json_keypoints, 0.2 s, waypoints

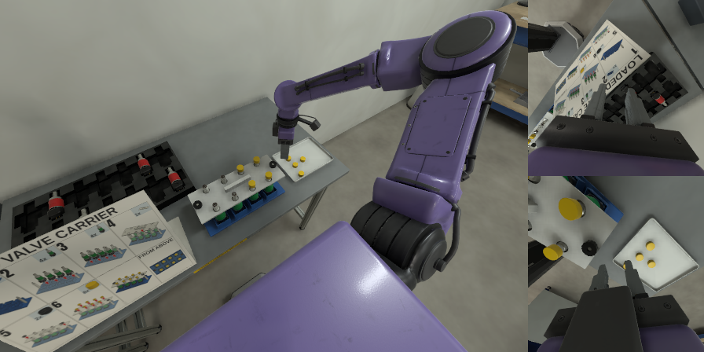R 451 -352 151, -11 4 -99, 75 -66 -10, 33. L 461 421 330, 0 0 -100, 83 56 0, 36. Base. Head -33 56. Camera 110 -39 668, 47 -30 -83, -54 -84 0
{"right": {"points": [463.9, -355.9, 270.3, 431.5, -334.3, 153.8, 470.8, -368.9, 148.3]}, "left": {"points": [461.3, 420.8, 449.7, 484.3, 436.5, 329.6, 437.9, 404.8, 329.8]}, "base": [0.0, 0.0, 0.000], "head": [-0.575, 0.977]}

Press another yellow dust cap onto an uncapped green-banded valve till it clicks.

{"right": {"points": [428.1, -399.7, 218.1, 413.4, -373.6, 98.9, 432.4, -422.7, 97.5]}, "left": {"points": [461.2, 420.7, 449.8, 484.2, 436.4, 329.7, 437.8, 404.7, 329.8]}}
